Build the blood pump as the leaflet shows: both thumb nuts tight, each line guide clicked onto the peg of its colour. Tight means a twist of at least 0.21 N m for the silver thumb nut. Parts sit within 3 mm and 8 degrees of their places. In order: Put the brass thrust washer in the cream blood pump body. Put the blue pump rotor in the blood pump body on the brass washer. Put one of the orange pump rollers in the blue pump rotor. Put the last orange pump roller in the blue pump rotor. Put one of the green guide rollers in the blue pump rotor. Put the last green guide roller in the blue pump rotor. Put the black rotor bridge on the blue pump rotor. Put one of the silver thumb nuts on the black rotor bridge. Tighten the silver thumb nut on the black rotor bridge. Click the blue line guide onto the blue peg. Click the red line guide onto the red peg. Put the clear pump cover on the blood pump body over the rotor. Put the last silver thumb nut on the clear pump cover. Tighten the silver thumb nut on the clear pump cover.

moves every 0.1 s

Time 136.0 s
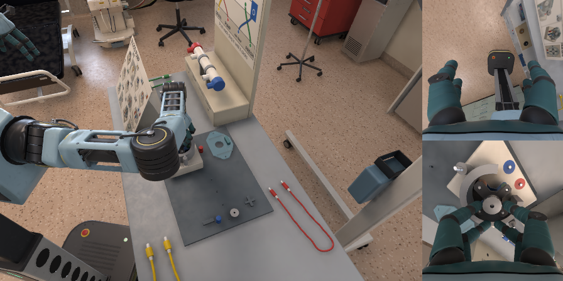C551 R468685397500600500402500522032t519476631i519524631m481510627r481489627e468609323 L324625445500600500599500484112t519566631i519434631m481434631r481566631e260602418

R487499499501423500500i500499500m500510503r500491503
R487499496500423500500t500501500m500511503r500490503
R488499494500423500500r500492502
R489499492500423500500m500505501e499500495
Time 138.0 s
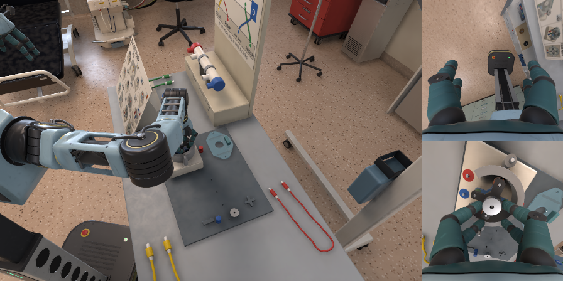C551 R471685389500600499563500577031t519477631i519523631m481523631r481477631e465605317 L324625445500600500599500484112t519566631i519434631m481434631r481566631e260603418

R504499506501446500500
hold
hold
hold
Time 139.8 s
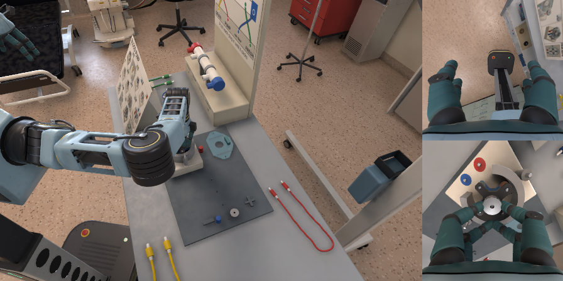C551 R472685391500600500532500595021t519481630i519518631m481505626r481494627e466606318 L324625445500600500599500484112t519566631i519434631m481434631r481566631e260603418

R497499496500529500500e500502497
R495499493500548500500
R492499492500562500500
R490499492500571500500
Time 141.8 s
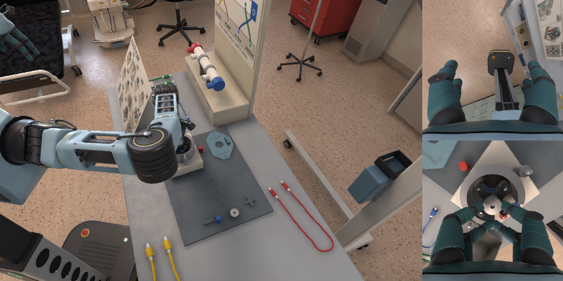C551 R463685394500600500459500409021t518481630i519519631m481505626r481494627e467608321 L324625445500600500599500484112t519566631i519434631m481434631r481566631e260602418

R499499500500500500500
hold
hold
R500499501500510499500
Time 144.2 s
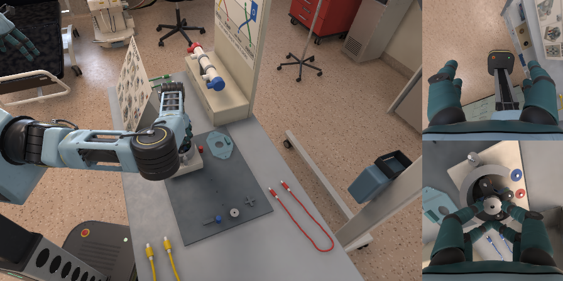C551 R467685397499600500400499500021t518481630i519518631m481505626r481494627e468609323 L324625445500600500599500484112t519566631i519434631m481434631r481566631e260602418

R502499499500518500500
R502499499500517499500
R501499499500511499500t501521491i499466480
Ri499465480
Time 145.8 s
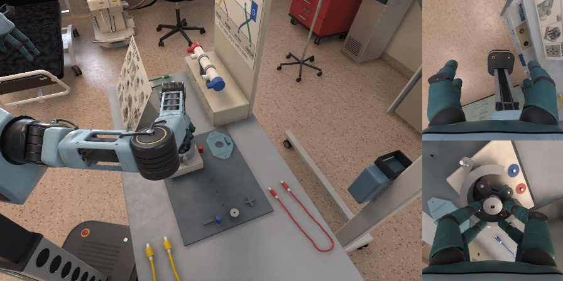C551 R468685397500600500402500517035t518475631i519526631m481519629r481480630e468609323 L324625445500600500599500484112t519566631i519434631m481434631r481566631e260602418

R499492499m500505502
R499483499i500499500m500503501r500498501
R500472496500502500500
R502464490500504500500r500499500
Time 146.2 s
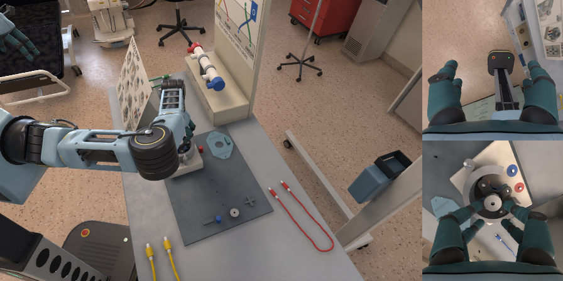C551 R468681397500600500402500518033t518476631i519525631m481524631r481476631e467608322 L324625445500600500599500484112t519566631i519434631m481434631r481566631e260602418

R509463475500510500500m500501500r500499500
R516467459500517500500e480470464
R523479444500523500500e473467457
R527490435500528501500e468469455
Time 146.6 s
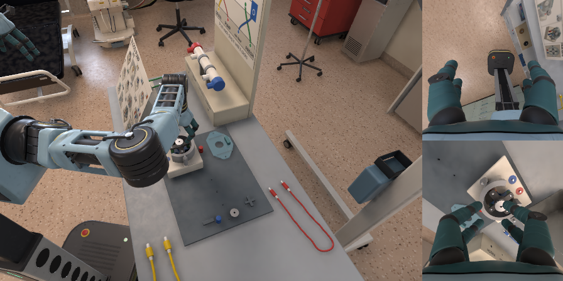C551 R473671386500600500405500532033t518476631i519525631m481524631r481476631e462599312 L324625445500600500599500484112t519566631i519434631m481434631r481566631e260602418

R529499430500530501500e466473458
R530505428500531500500e466479462
R530511428500530500500
R529516429499530500500
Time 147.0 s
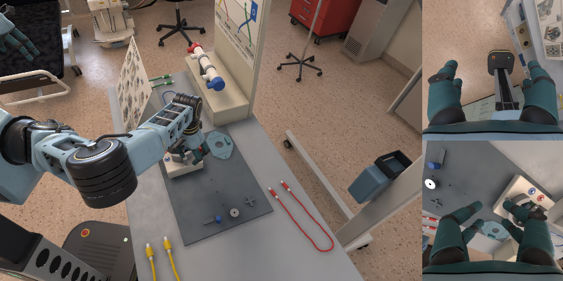C551 R483672364500600501421499561033t518476631i519525631m481524631r481476631e451591299 L324625445500600500599500484112t519566631i519434631m481434631r481566631e260602418

R529521430499530500500
R528525432499529499500e484498484
R526527435499527499500e489502487
R524527440499525499500e493505490
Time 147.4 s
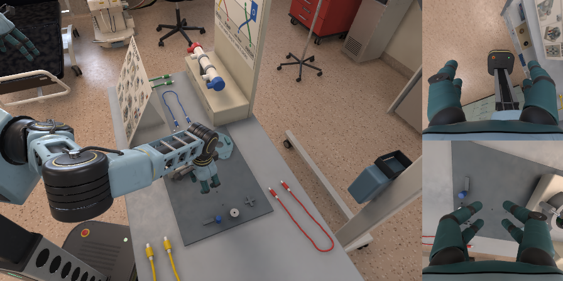C551 R492679343500600501445499583033t518476631i519525631m481524631r481476631e445590293 L324625445500600500599500484112t519566631i519434631m481434631r481566631e260602418

R521527448499522499500e498507494
R517528456499518499500
R512529468499513499500
R508529478499509499500
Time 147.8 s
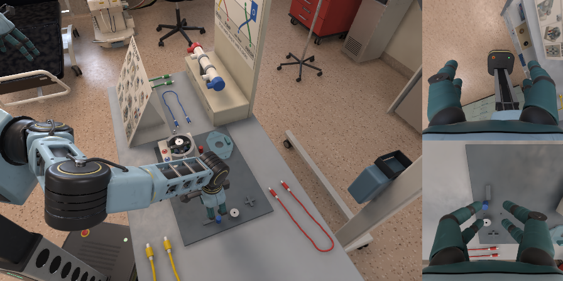C551 R498689328500600501464499593033t518476631i519525631m481524631r481476631e445593291 L324625445500600500599500484112t519566631i519434631m481434631r481566631e260602418

R504526487
R502521493
R500513497
hold
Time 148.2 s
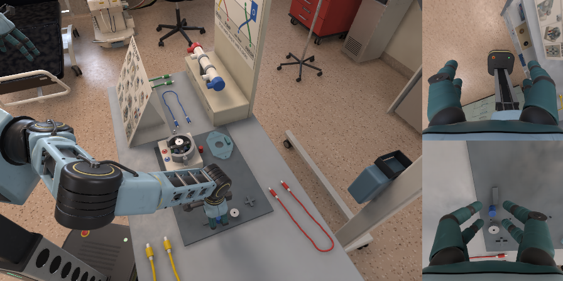C551 R500696325500600500468500595033t518476631i519525631m481524631r481476631e448595292 L324625445500600500599500484112t519566631i519434631m481434631r481566631e260602418

hold
hold
hold
R498504499500501500500t500502500i500496499m500497499r500504499
R497508498t500506499i500490498m500491498r500510498
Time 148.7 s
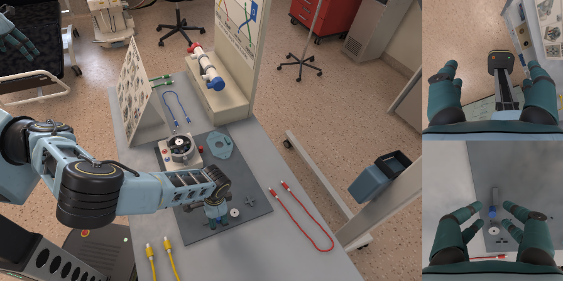C551 R500697325501600500468500595032t518476631i519524631m481524631r481476631e448595293 L324625445500600500599500484112t519566631i519434631m481434631r481566631e260602418

R497513498500502501500t501502499i500496499m500496499r500504499
R497515499t501506499i500491498m500491498r500509498e506508502
R497515499t500498501i500504501m500503501r500496501e506509502
R498513499
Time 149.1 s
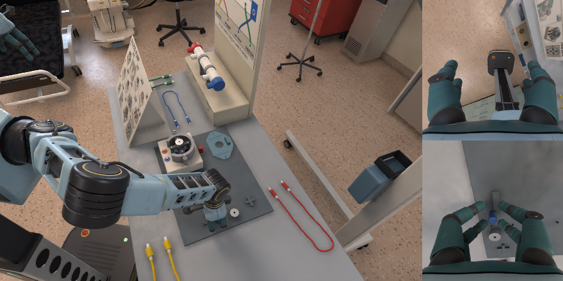C551 R499702325499600500470500595020t519481630i519517630m481517629r481483630e450597293 L324625445500600500599500484112t519566631i519434631m481434631r481566631e260602418

R499510499
R499507499m500503501
R499504499
hold
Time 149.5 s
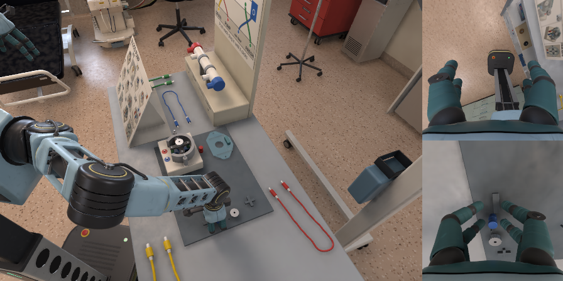C551 R499705325500600500470500595028t518478631i519522631m481522631r481478631e451599294 L324625445500600500599500484112t519566631i519434631m481434631r481566631e260602418

hold
hold
Rm500492500r500507500
Rm500487496r500513496
Rm500487496r500513496
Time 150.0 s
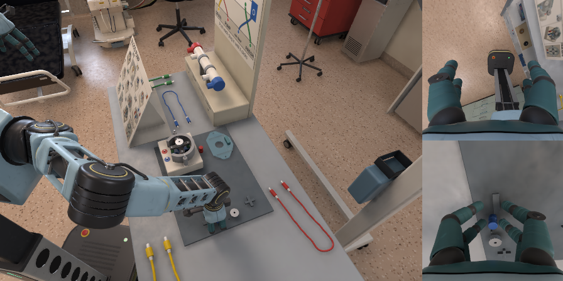C551 R499705325500600500470500595028t518478631i519522631m481517631r481483630e451599294 L324625445500600500599500484112t519566631i519434631m481434631r481566631e260602418

Rm500487495r500513495
Rm500487495r500513495
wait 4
R499492500
R499483500
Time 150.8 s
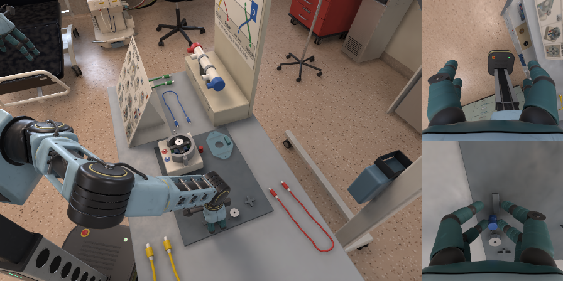C551 R499704325500600500470500595028t518478631i519522631m481514630r481485629e451599294 L324625445500600500599500484112t519566631i519434631m481434631r481566631e260602418

R499470501
R499460502e485485492
R498449507500499500500e482482492
R498440514500498500500e482481494
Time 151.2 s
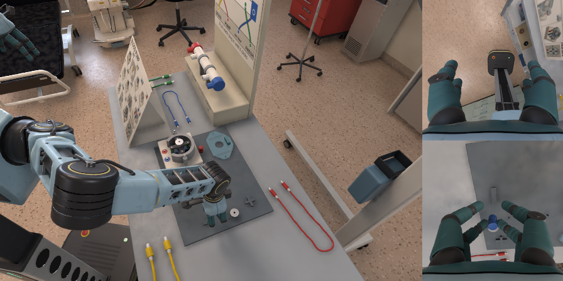C551 R499691326500600500470500595028t518478631i519522631m481514630r481485629e446594292 L324625445500600500599500484112t519566631i519434631m481434631r481566631e260602418

R497436525500496500500e486481498
R497436536500495500500
R495443547500494500500
R491450556500493500500
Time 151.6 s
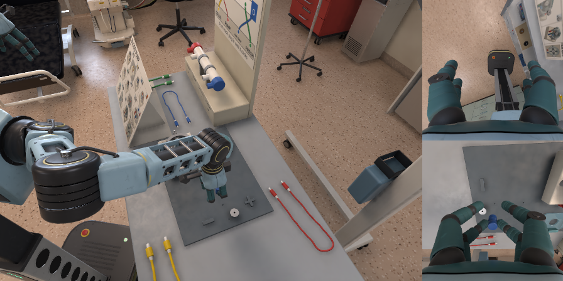C551 R498672338501600499465501594028t518478631i519522631m481514630r481485629e443588292 L324625445500600500599500484112t519566631i519434631m481434631r481566631e260602418

R482459561500492500500
R471466562501491501500e509494515
R458474558501491501500e507496511
R447480553501492500500e505496509
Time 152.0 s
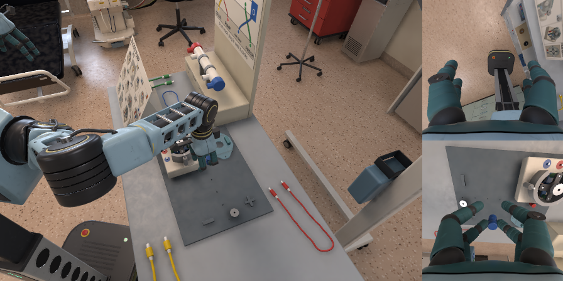C551 R489661357500600499456501590028t518478631i519522631m481514630r481485629e445585297 L324625445500600500599500484112t519566631i519434631m481434631r481566631e260602418

R439487546501492500500e506503504
R433493541501493500500e509508504
R432503537501493501500e512509507
R433514534501494501500e516507515
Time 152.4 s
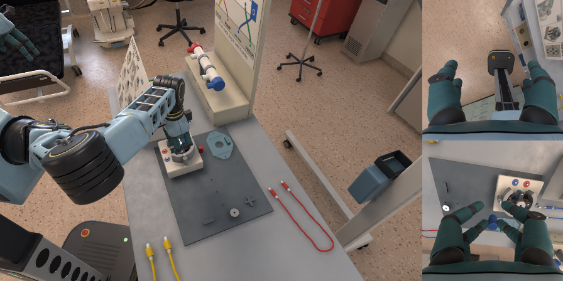C551 R469660371501600499449501586028t518478631i519522631m481514630r481485629e448586299 L324625445500600500599500484112t519566631i519434631m481434631r481566631e260602418

R441529528500495501500e520505522
R450541523500496501500e522504529
R463547516501497501500
R474549511
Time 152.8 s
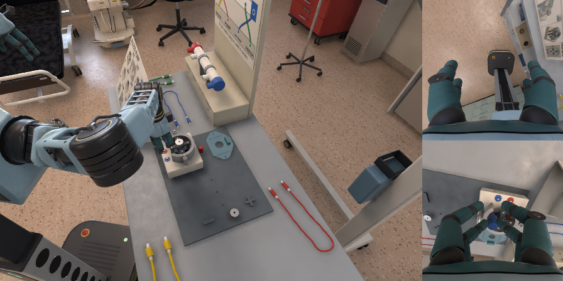C551 R454672378501600498446502584028t518478631i519522631m481514630r481485629e454587307 L324625445500600500599500484112t519566631i519434631m481434631r481566631e260602418

R483545506
R489540503501499501500
R493533501
R496527500
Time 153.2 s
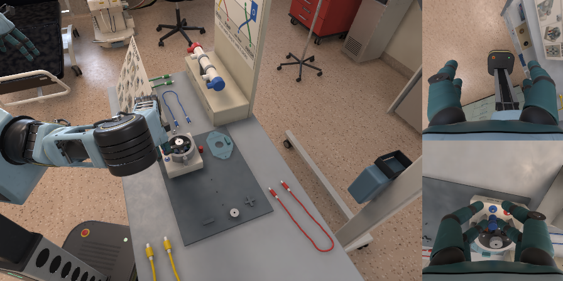C551 R451685379500600499445501583028t518478631i519522631m481514630r481485629e459590314 L324625445500600500599500484112t519566631i519434631m481434631r481566631e260602418

R497517499
R498509499
hold
hold
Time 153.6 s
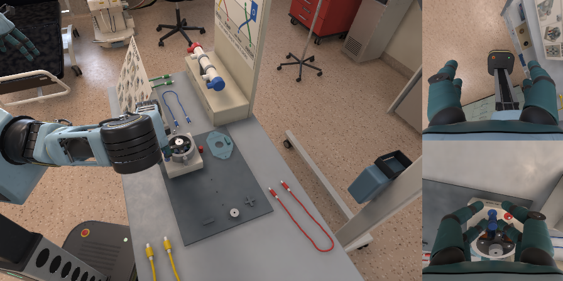C551 R451689379500600499445501583028t518478631i519522631m481514630r481485629e461592316 L324625445500600500599500484112t519566631i519434631m481434631r481566631e260602418

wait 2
R500500499
R500501498501499499500
R500503498
R499505498
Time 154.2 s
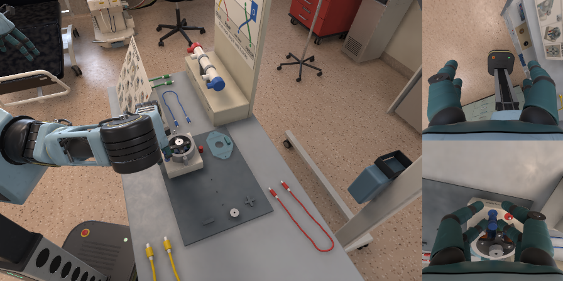C551 R451689379501600500444501583028t518478631i519522631m481514630r481485629e461592316 L324625445500600500599500484112t519566631i519434631m481434631r481566631e260602418

R499506499
R499507499
R499506499
R499506499
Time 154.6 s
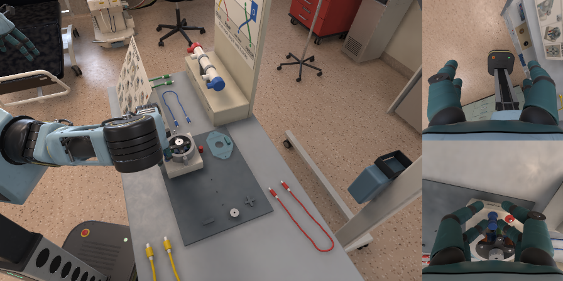C551 R451692379501600500444501583028t518478631i519522631m481514630r481485629e461593317 L324625445500600500599500484112t519566631i519434631m481434631r481566631e260602418

R499506499
R499506499
hold
hold
